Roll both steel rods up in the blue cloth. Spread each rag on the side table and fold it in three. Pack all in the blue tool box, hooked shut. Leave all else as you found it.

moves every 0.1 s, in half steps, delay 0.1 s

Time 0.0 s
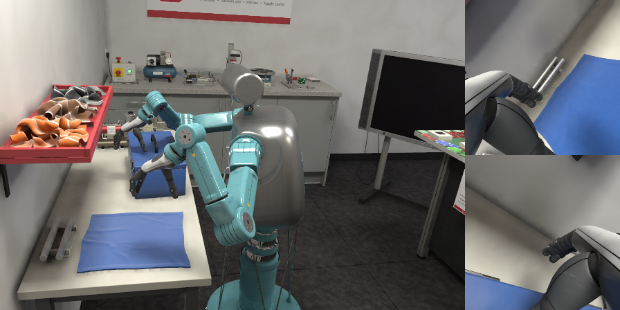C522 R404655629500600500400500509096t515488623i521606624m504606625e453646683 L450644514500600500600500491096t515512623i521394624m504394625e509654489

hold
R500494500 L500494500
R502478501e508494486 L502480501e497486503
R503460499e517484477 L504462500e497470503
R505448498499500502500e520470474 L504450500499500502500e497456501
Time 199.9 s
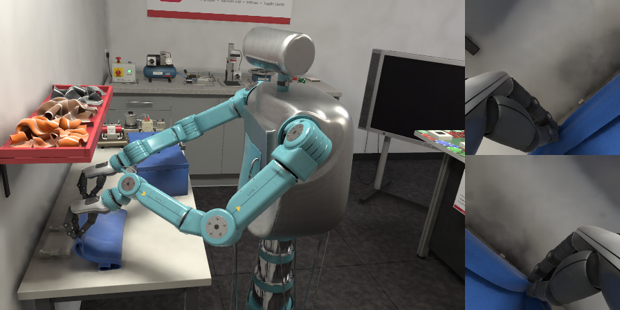C522 R385670549467594493408466481000t515538625i522552626m504551625e463628620 L397670494467594493592534519000t515462625i521456623m506450626e500642469

R494510499
L500504500
hold
hold
hold
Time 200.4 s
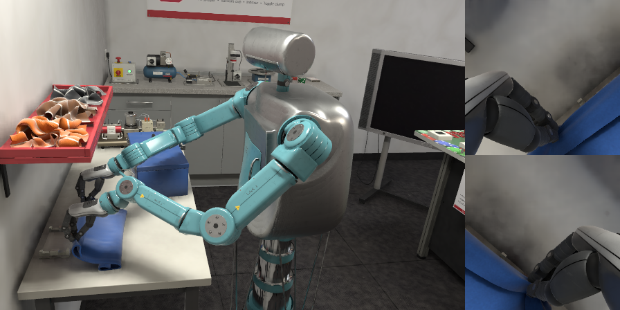C522 R384672549466594493408466481000t515538625i522552626m504551625e463629618 L396671494467594493592534519000t515462625i521456623m506450626e500642470

R496504498 L496506498
R492510499501500498500 L491512496501500498500
R488518497 L486518496
R486524498502500496500 L485524495502502496500
R484530497 L484528497502502496500
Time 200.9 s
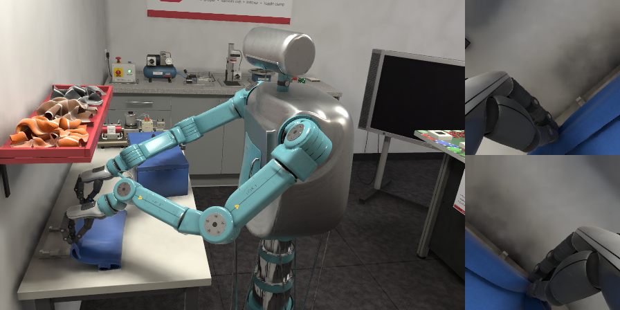C522 R383674548467594493408467481000t515538625i522552626m504551625e463629616 L394674493468594493592533519000t515462625i521456623m506450626e499642471

R484532497500500496500 L484532497502500496500
R487536499501500494500 L486536496500500496500
R490534498501500494500 L488536497501500494500
R492530499502500495500 L492530499501500494500
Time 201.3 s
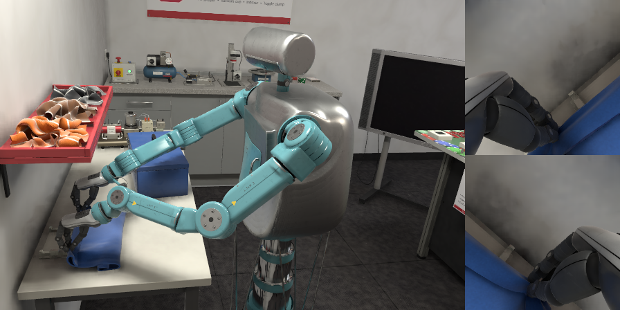C522 R380681548471595494406470481000t515538625i522552626m504550625e463630611 L391681492471595494594530519000t515462625i521456623m506450626e496640474

R494526499502500496500 L496524498502500496500
R497518501502502496500 L498518499502500496500
R500512500 L498514499
hold
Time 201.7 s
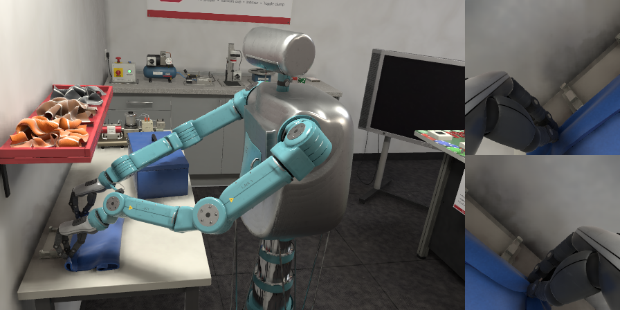C522 R379686548474597495405474481000t515538625i522551626m504550625e463630607 L390686492474597495595526519000t515462625i521456623m506450626e494638476

hold
hold
R496502500 L498500499
R492502499498498499500t502521491i498489495m500499498 L495500498t502481492i499506497m499503497
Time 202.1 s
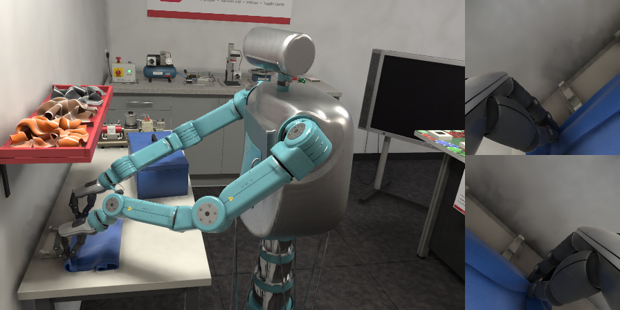C522 R379687548474597495405474481000t515538625i522551626m504550625e463630607 L390687492475597495595526519000t515462625i521456623m506450626e494638477

R488500497t501500498i499506499m500512500 L490498498t500502499i500488502m498488500
R486498498501500498500t500485500i500518500m500518501 L488496497499500497500t500514500i500474502m499480500
R486496498t500482500i500518500m501516500 L488496497t500519500i499474501
R488494497500500496500t500482500i500517499m501513500 L487494499502500496500i499481500m500487500
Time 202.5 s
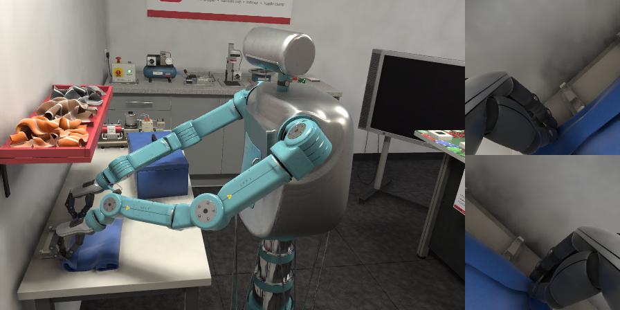C522 R377687547475597495405475481007t515537624i521557625m504560625e462629605 L388687492475597495595525519005t515464624i522446625m504440625e492636478

R493492497501500494500t500492500i500507500m500506500e491480492 L491492500502500495500t500507500i499493500
R496488498501500494500t500498500i500502500 L496488500501502494500m500498500
R500486500501500494500t500501500 L500486500501500494500
R500484500501500494500 L500484500501500494500
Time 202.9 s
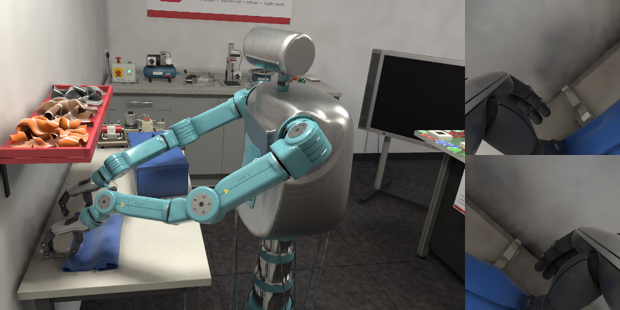C522 R375685547479598495404478481037t515520624i521573626m504572625e460626603 L386685492479598496596522519036t515479624i521428625m504428625e490633479

R500482500503500493500 L499482502501500494500
R502480501503500493500 L500480500501500492500
R502480501501500494500 L502482501
R502484501500500496500 L502484501502500496500
